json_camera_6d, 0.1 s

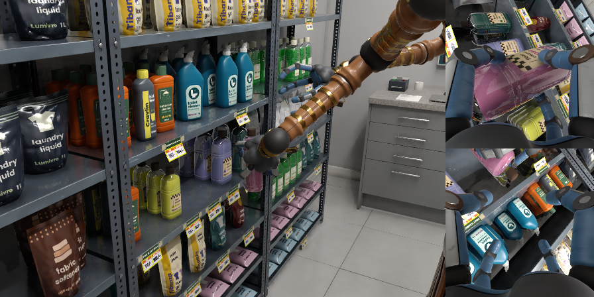R 242 -195 1567, -92 38 -6, -34 -86 -37, 126, tips 0 -74 179, 72 0 179, 0 72 179, -72 0 179. L 109 48 1582, -20 25 95, 78 63 -1, 86, tips 0 57 178, 50 3 178, -4 -49 178, -50 0 178. Camera 1581, 0 -94 -33
{"right": {"position": [0.242, -0.195, 1.567], "rotation": [0.191, 0.327, -0.925, -0.335, -0.864, -0.375], "gripper": 0.126, "thumb": [0.000, -0.074, 0.179], "index": [0.072, 0.000, 0.179], "middle": [0.000, 0.072, 0.179], "ring": [-0.072, 0.000, 0.179]}, "left": {"position": [0.109, 0.048, 1.582], "rotation": [0.600, -0.734, 0.319, 0.776, 0.630, -0.008], "gripper": 0.086, "thumb": [0.000, 0.057, 0.178], "index": [0.050, 0.003, 0.178], "middle": [-0.004, -0.049, 0.178], "ring": [-0.050, 0.000, 0.178]}}

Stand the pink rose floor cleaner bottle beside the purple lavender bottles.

{"right": {"position": [0.250, -0.199, 1.571], "rotation": [0.196, 0.326, -0.925, -0.333, -0.865, -0.375], "gripper": 0.157, "thumb": [0.000, -0.091, 0.179], "index": [0.090, 0.000, 0.179], "middle": [0.000, 0.090, 0.179], "ring": [-0.090, 0.000, 0.179]}, "left": {"position": [0.086, 0.088, 1.599], "rotation": [0.497, -0.762, 0.415, 0.802, 0.586, 0.114], "gripper": 0.071, "thumb": [-0.001, 0.040, 0.173], "index": [0.027, -0.012, 0.169], "middle": [0.013, -0.028, 0.169], "ring": [-0.025, 0.012, 0.169]}}
